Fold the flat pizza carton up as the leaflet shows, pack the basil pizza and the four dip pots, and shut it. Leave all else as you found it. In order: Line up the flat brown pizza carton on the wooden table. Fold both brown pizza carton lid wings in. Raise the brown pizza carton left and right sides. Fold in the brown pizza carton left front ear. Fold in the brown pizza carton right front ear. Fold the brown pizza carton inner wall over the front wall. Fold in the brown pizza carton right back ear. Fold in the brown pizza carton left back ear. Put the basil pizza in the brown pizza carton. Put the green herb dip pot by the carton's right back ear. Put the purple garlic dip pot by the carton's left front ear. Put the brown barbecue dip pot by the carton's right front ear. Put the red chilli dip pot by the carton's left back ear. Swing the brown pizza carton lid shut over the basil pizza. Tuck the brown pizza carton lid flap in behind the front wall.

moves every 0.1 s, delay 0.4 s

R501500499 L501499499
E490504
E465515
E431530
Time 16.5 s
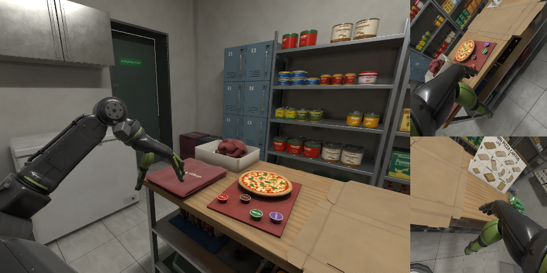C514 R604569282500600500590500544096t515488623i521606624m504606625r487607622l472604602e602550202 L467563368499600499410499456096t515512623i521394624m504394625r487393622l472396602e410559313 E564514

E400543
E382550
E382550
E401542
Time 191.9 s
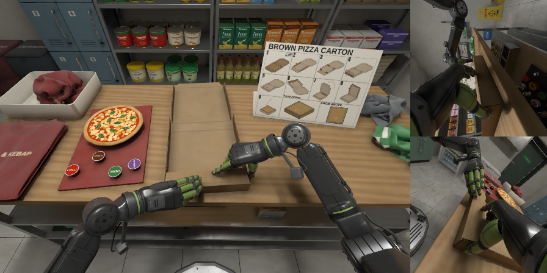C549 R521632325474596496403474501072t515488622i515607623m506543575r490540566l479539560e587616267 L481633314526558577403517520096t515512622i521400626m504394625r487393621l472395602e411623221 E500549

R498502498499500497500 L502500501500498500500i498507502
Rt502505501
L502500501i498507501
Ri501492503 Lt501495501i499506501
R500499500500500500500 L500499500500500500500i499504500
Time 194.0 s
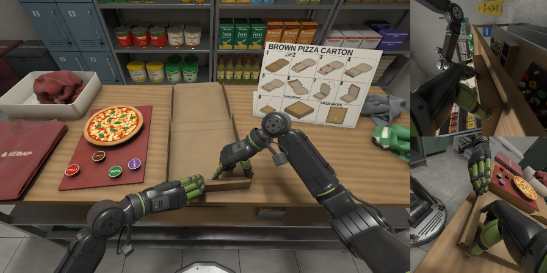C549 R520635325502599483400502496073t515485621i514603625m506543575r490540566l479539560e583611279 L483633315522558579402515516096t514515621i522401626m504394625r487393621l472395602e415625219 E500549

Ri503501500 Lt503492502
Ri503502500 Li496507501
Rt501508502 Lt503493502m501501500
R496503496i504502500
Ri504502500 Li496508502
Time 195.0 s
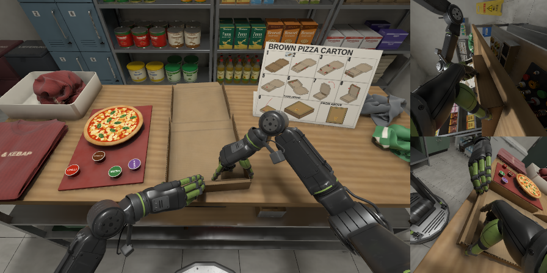C549 R520635325504598483400503496073t516486622i515604624m506543575r490540566l479539560e582611280 L482633315522558578402515516096t514515622i522401626m504393625r487393621l472395602e415625220 E500549

Ri504503499 Lt504493502i495506501
R495504495496495497500t500508502 L503501503
R494506494492490494500i503504499 L503501504500496500500m502502501
R494506492492486494500e488491518 L503501505500495500500
R495505490494483495500e494488516 L503501505499494499500i495506501m502503501
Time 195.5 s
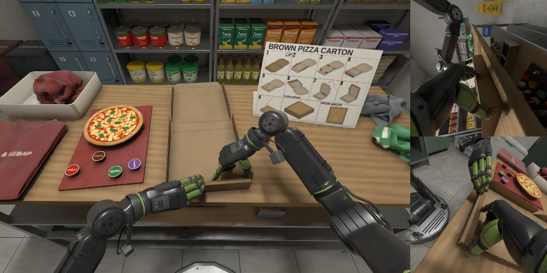C549 R520635325504598483400504496074t515485621i515604624m506543575r490540566l479539560e582611280 L482633315522558578402515516096t515515622i521400626m504393625r487393621l472395602e415625220 E500549

R496504488495482497500i504502499e497487515 L503501506499494499500t502494501
R496504487495481499500e498488513 L504501506500494500500
R496503488496485499500t496509502e498492509 L504502506500494500500m501504501
Rt491509502i509501501 Lt503494502i493506501
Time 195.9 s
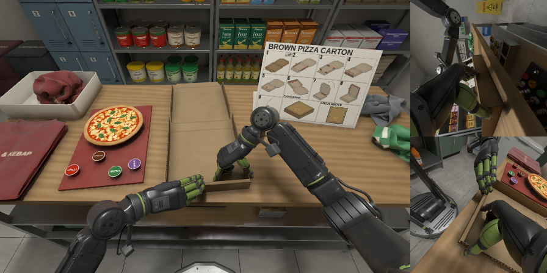C549 R521636324515596477403510480076t518484621i513607623m506543575r490540566l479539560e580607286 L482633315520558579402515514096t515514622i522400626m504392625r487393621l472395602e416625219 E500549

Rt490509502i510501501 Lt502493502i493505500m501505501
R496503487497491499500t489509502i511500501 Lt502493502
Rt488510501i512499501
Ri513499501 Li492506501
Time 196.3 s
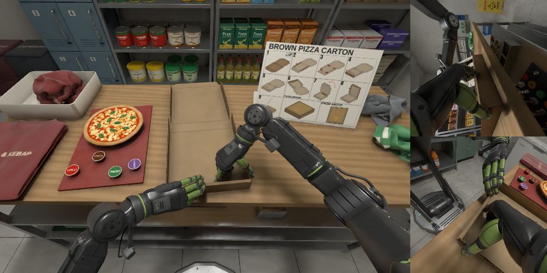C549 R521636323518596477405510469076t523484621i510607622m506543575r490540566l479539560e581603289 L483633314520559578402516513096t516514622i522400626m504392625r487393621l472395602e417625217 E500549

Rt487510501 Li492508501m501505501
Rt487509501i514498501 Lt501493501i492509501m501506501
Rt486509501i515498502 Li492507501
Rt484509501i516498502 Lt501494501
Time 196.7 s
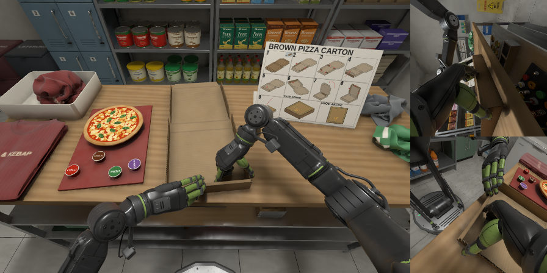C549 R521636323518596477405510470075t521485621i510607622m506543575r490540566l479539560e581603289 L483633314520559578402516513096t516514622i522400625m504392625r487393621l472395602e417625218 E500549

Rt483510501 L501501509i492508501
Rt483510501i518499501
Rt482511501 L501501509i492508501m502507502
Rt482512501i519499501 Li492509501
Rt481512501i520500501 Li492510501
Rt481513501i521500501
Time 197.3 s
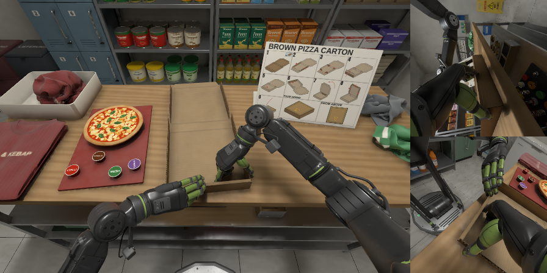C549 R521636323517596477405510471076t519484621i510606623m506543575r490540566l479539560e581603289 L483633314520559578402516513096t515514621i522400626m504393625r487393621l472395602e417625218 E500549

Ri522500501 Lt500494501i491510501
Rt481514501 Li491509501
hold
Rt481514500 Lm502507502
Rt482515501
Rt485515502i522501501 Li491509501
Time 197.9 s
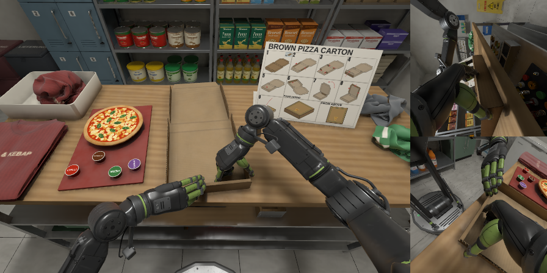C549 R521636323518596477405511472078t516482621i510606622m506543575r490540566l479539560e582603289 L483633314520559578402516513096t516515621i521400626m503393625r487393621l472395602e417625218 E500549

R497503491497493499500t488516503i522501500e498497504 L499502509499496503500
R499503494498498499500e505493503 L497503508498498505500
R501503496499500498500t490517504i522501500e506494502 L495504507497499507500t499494501i491510501m503508501
R503502498499501499500t492517504i521501500 L493505506497499507500t498494501i493510501
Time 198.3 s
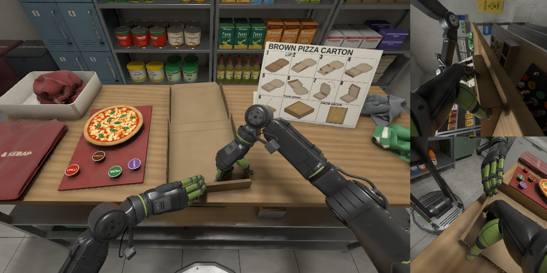C549 R521636323518596477405511471081t512479618i510606623m506543575r490540566l479539560e581603289 L483633314520559578402516513096t515514621i521400626m503393625r487393621l472395602e417625218 E500549

R504502498499501499500t494515504 L492505506497498507500t497495501
R506503498499500500500t496513503 L491506505497498508500t496496501i495511502m506511502r501500500
R504503497498498500500t498511502 Lm507513503
Rt500508502i509497500 Lm508515503
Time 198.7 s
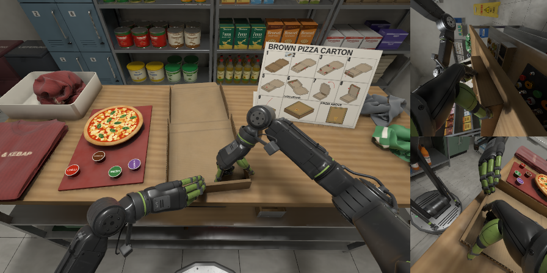C549 R522636324518596477403514481078t508483620i518609623m506543575r490540566l479539560e585601289 L482633314519562576402511516096t518512622i517398625m500391624r487393621l472395602e416625222 E500549

R501503496t502506502i508496501 Lt498498500m509517503
Rt504504502i506496501 Li497513502m509518503
Rt504504501i505496501 Lt499498500i498513502m510519503
R501503493498493500500t504504501i504496501 Lm510521503
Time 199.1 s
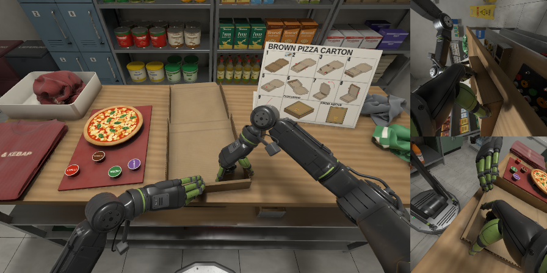C549 R523636324518596477402515486072t507490622i524610622m506543575r490540566l479539560e586601288 L481633314518565574402508517096t515510623i516396624m499388624r487393622l472395602e415625223 E500549

R501503491497487499500t505503501i503496501 Li499513503m510522503
R501504488496483498500t506501500i504496501 L495507504499497505500m510523503
R502504486495482498500t501502500i507496501 L495508505i499512503m510523503
R502504487496485498500t498503500i509497501 L495510505500497509500i500512502m510524503
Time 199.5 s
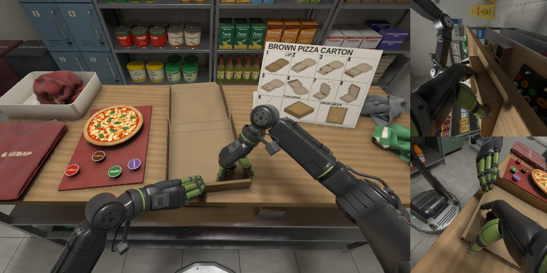C549 R523636324518596477402514483071t510490622i522609623m506543575r490540566l479539560e586601289 L481633314518564574402508516096t515509622i517396624m500388624r487393622l472395602e415625223 E500549

Rt496503501 L495513505500498514500t500498501i500512503m510525503
R502505492498495497500t495504501i514497502 L495515505500498514500
R501506494499500496500i515497502 L495517505499498512500i500510502m510526503
R501506496500503496500i516497502 L494518505m511526503
